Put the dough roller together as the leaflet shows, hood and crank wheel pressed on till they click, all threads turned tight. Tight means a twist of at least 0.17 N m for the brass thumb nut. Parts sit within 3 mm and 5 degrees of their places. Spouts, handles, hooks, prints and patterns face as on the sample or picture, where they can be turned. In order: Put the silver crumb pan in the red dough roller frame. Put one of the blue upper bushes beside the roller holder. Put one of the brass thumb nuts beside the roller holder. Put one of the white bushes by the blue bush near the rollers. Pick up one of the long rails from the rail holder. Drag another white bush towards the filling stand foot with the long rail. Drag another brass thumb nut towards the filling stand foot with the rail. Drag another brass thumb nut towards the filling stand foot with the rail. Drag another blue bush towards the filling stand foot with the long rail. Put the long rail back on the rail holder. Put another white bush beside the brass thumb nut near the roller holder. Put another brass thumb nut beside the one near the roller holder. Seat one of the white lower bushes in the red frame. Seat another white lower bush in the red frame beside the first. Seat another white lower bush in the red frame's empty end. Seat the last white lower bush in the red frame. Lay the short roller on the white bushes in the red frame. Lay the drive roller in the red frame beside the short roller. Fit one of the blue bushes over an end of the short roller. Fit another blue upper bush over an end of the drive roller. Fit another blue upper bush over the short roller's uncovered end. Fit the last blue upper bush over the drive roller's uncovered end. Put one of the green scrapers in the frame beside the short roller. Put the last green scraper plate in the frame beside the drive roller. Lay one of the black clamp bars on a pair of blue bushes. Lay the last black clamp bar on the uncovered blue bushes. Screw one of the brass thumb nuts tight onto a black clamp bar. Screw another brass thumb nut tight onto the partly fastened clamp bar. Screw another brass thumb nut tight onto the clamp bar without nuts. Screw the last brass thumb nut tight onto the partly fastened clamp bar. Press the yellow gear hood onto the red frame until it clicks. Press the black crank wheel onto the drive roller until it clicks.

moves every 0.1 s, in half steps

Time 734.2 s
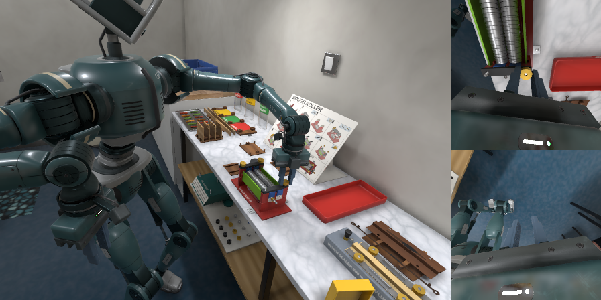C528 R439609332500600500484500401025e366554313 L556624421500600501600500504022e526556488

L503500499499612497500
L503500499498612499500
L503500499500612500500e501494498
L503500499501612498500
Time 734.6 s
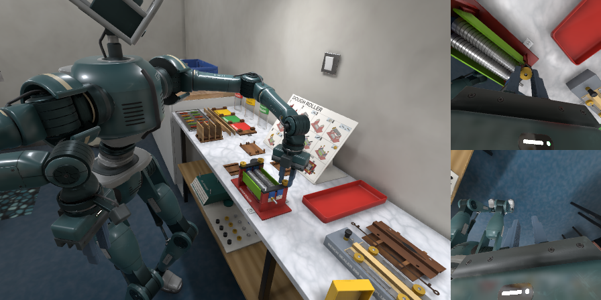C528 R439609332500600500484500401025e366555313 L556624421500600501573500432022e526556488

L501500498501614498500
L501500498500612500500
L501500498500598500500
L499500497500578500500
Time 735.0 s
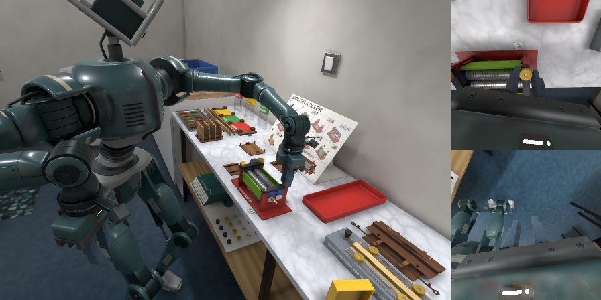C528 R439609332500600500484500401025e367556313 L556624421500600501510501401024e526556488

L499500497500546500500
hold
L501500498498504499500
hold
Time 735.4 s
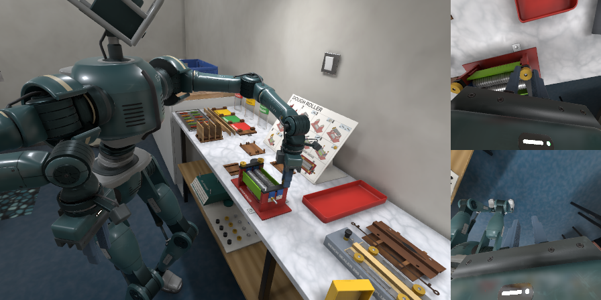C528 R439609332500600500484500401025e366556313 L556624421500600501496501400023e526556488

hold
L501500498500514500500
L501500498500528500500
L499500497500536500500
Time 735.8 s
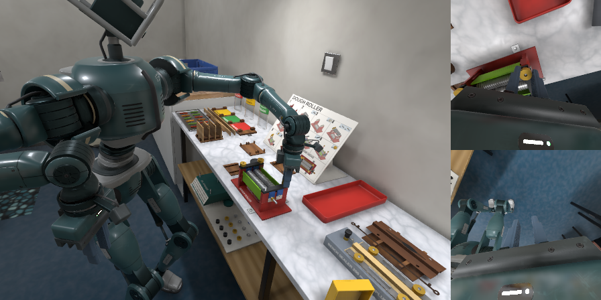C528 R439609333500600500484500401025e366556313 L556624421500600501483501401022e526557488

L499500497500534500500
L499500497500522500500
hold
hold
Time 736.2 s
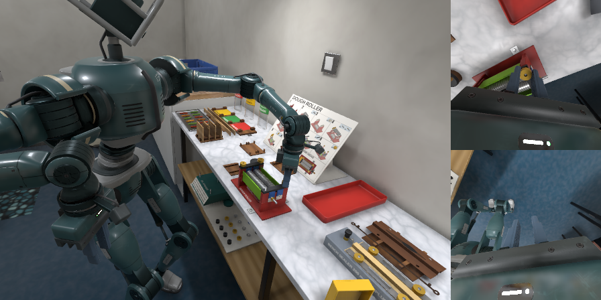C528 R439609333500600500484500401025e367556313 L556624421500600501472501404022e526557488

L498500499498504499512
hold
L500500500500504500500
hold
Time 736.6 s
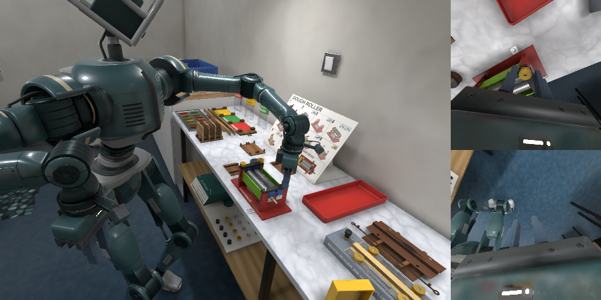C528 R439609332500600500484500401025e366556313 L556624421501600500471501404034e526557488

L500498500
L500488500
L500476500
L500470500
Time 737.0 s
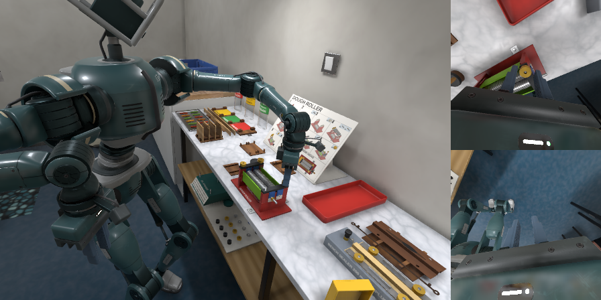C528 R439609332500600500484500401025e366556313 L556621421501600500470501405034e526556488

L497470503
L491476516
L480484534
L466488558e493482565
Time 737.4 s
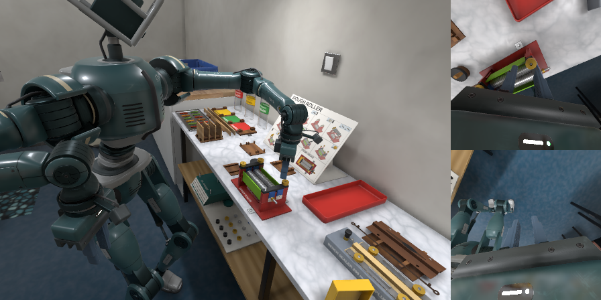C528 R439609332500600500484500401025e366556313 L553616425501600500470501405034e526553493

Re500496500 L451490578
L438492597
L432492610
L430494616
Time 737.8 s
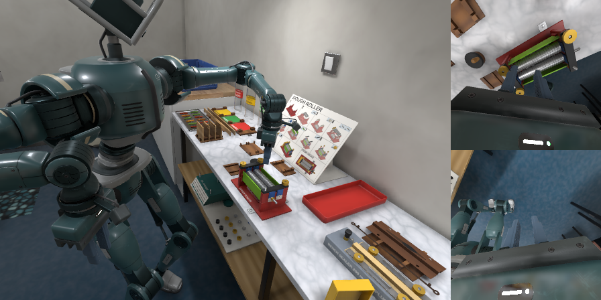C528 R439609332500600500484500401025e366555313 L540615446501600500470500404034e521550515

L430490616
L430488616
L428488615
L430488614
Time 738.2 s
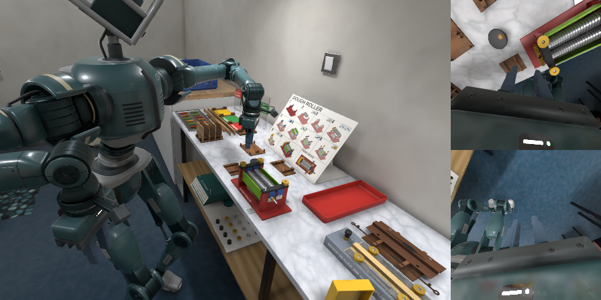C528 R439609332500600500484500401025e366555313 L525612470501600500470500404034e506551539

L434486611
L440486598
L449490582
L464494558
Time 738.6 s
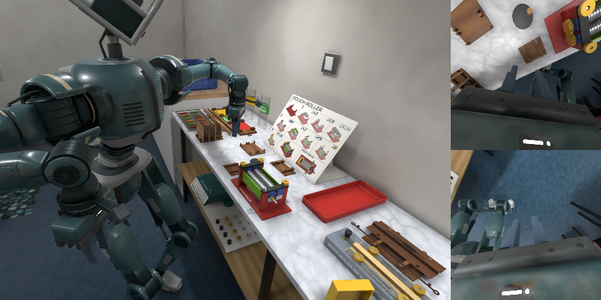C528 R439609332500600500484500401025e366555313 L513609489501600499471500404034e483554556

L480496534
L491498516
hold
hold
hold
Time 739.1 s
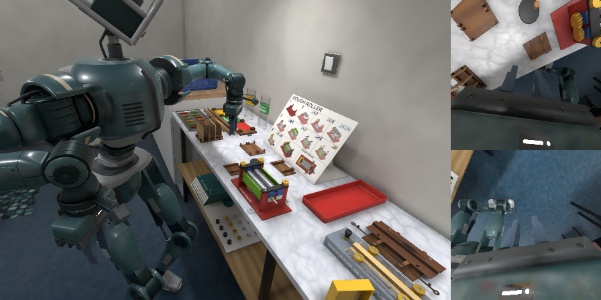C528 R439609332500600500484500401025e366555313 L511609492500600500470500405034e477555559

B500500502
B500500508
B501500517
B502500527
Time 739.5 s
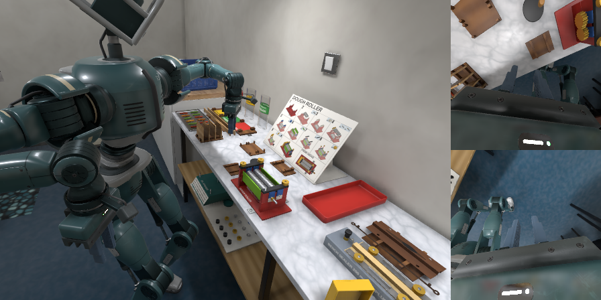C528 R443609333500600500488500401025e370555312 L509609495500600500474500404034e475555560

B503499536
B503499544
B503499552
B503499560
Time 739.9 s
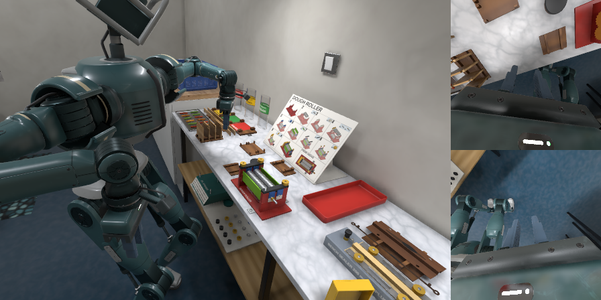C528 R458609337500600500501500400025e387555307 L502609507500600500487500401034e460555566

B504499566
B504499571
B505499575
B505499579
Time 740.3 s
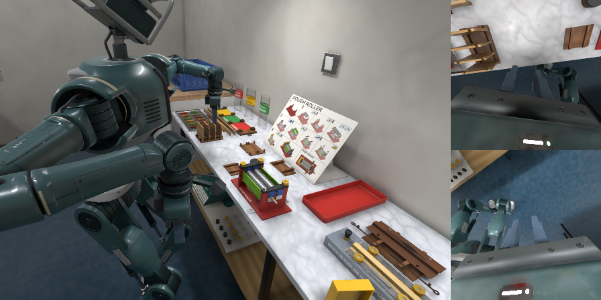C528 R480609348500600500522500403025e416555303 L488609523500600500508500400034e435555572

B505498582
B505498585
B505499585
B505499583
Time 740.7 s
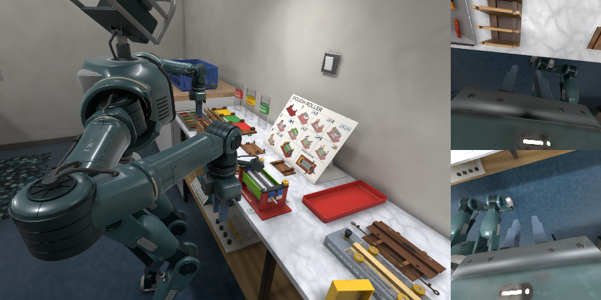C528 R503609366500600500546500411025e451555306 L467609537500600500532500405034e404555572

B505499583
B505499579
L500500500 B505499576
B505498572
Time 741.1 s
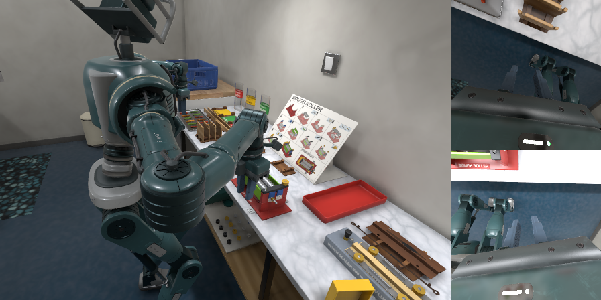C528 R519609387500600500565500424025e483555318 L445609545500600500553500415034e375555565

B504498566
B503499560
B503500553
B503500546
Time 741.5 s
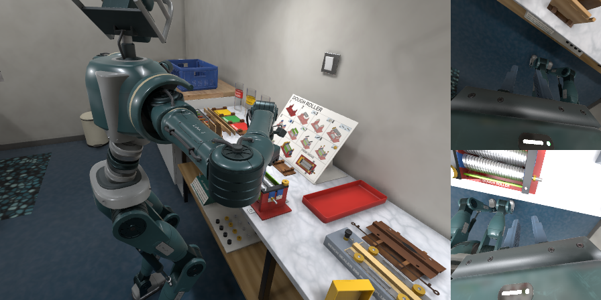C528 R528609405500600500577500436025e505555331 L427609548500600500567500426034e354555555

B503499537
B502499528
B501499519
B500500510
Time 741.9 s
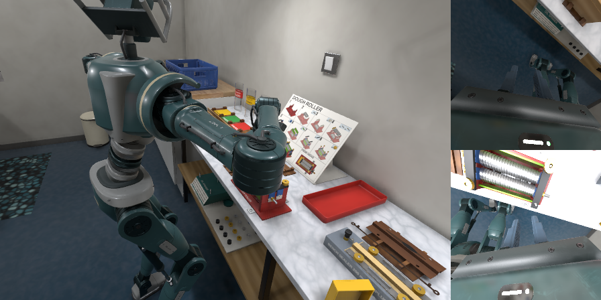C528 R531609413500600500582500442025e515555339 L420609548500600500572500431034e345555548

hold
hold
hold
hold
E498500
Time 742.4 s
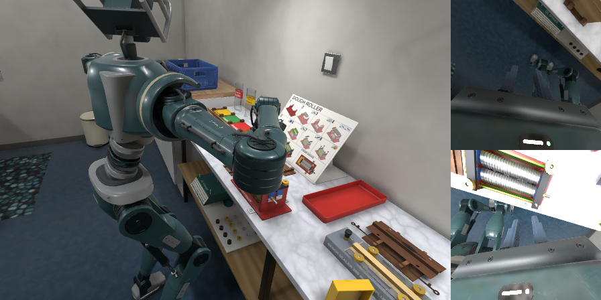C528 R531609413500600500582500442025e516555340 L420609548500600500572500431034e345555548

E486500
E464501
E435502
E406504
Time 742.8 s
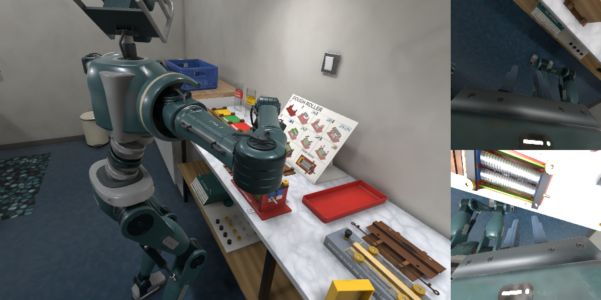C528 R531609413500600500582500442025e516555340 L420609548500600500572500431034e345555548

E379505
E357506
E340507
E331507
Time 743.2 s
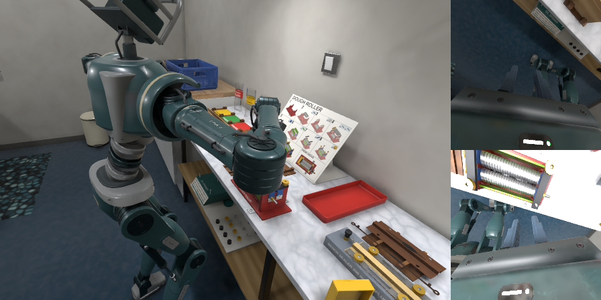C528 R531609413500600500582500442025e516555340 L420609548500600500572500431034e345555548

E328507
E332507
E343506
E360506
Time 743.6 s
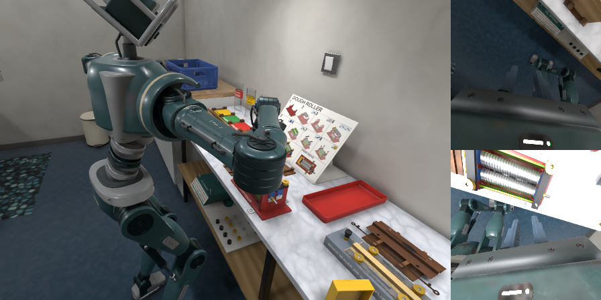C528 R531609413500600500582500442025e516555340 L420609548500600500572500431034e345555548

E383505
E411504
E443502
hold
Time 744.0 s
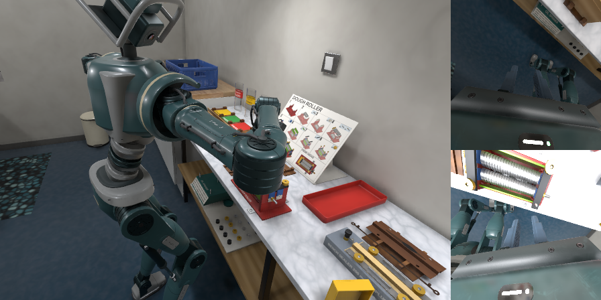C528 R531609413500600500582500442025e516555340 L420609548500600500572500431034e344555548

hold
hold
hold
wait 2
R501500497
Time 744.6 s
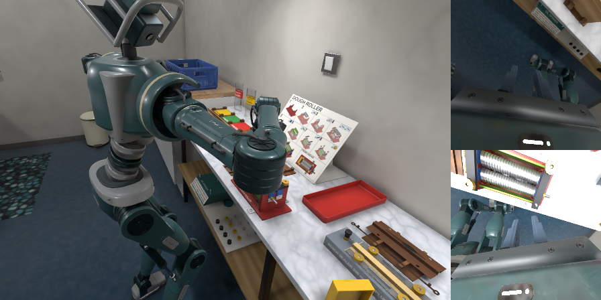C528 R531609413500600500582500442025e516555340 L420609548500600500572500431034e344555548

R506502489
R514504474499500498500
R529506449
R542510425498502496500
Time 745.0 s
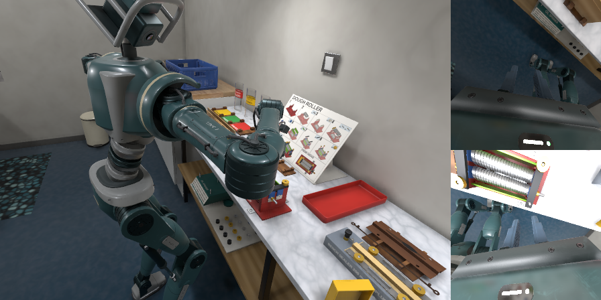C528 R534610408501600500582499442025e510556336 L420609549500600500572500431034e344555548

R553512402498502496500
R562514387496502495500e427514466
R567514378495502494500e432516472
R568514377497500495511e448510483
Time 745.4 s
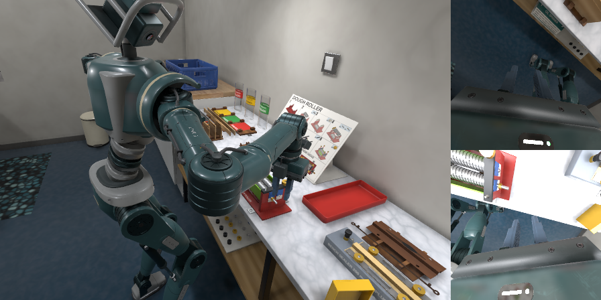C528 R546613385503600497581496441025e495559329 L420609548500600500572500431034e344555548

R569512375497500495500e462506489
R569510375495502494500e474502492
R569510375495502494500e487496495
R568508376495502494500e500498500
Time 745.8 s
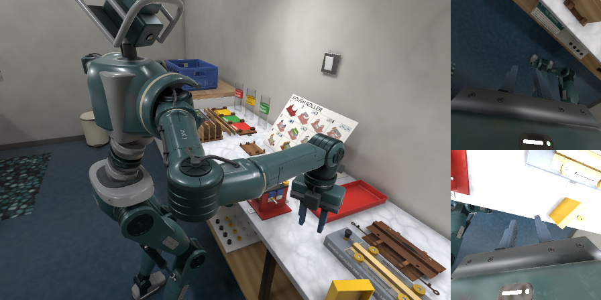C528 R560615358506600495580492440036e489559327 L420609548500600500573500431034e344555548

R570504376495502494500e511502504
R570502376495502494500e523498507
R571502374e536494512
R571502378496500495500e548496517
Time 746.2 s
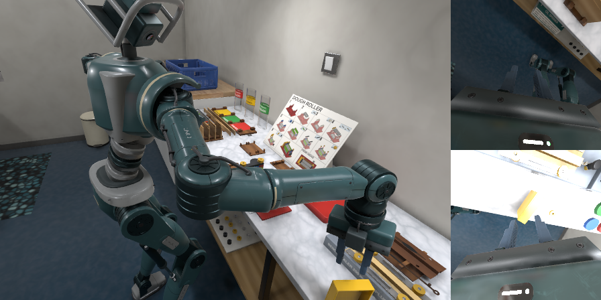C528 R573616332509599493579489440036e494559328 L420609548500600500572500431034e344555548

R564514392495500494500e556496520
R554532408495502494500e555496523
R536544441e545500521
R521550470e532502516
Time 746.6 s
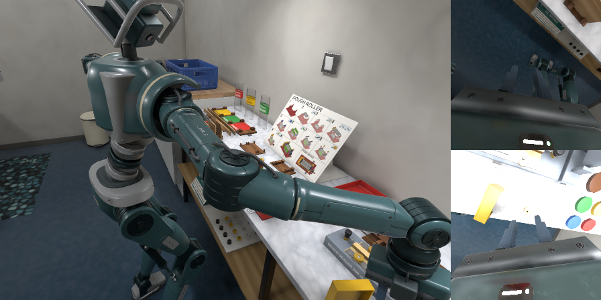C528 R584622312511599491578485439036e504558333 L420609549500600500572500431034e344555548

R512552492e519504511
R506554499
R504564500
R504570498
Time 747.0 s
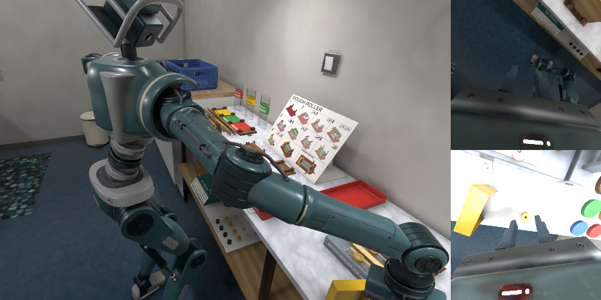C528 R585634311512599490578485440036e509559335 L420609549500600500573500431034e344555548

R504558498
R505538497
R504518498
hold
